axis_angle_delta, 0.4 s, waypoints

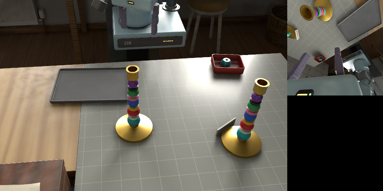R 616 -67 294, 0 0 -100, -47 -88 0, 72. Camera 1293 -91 656, -74 8 -67, 10 100 0

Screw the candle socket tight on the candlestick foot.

done
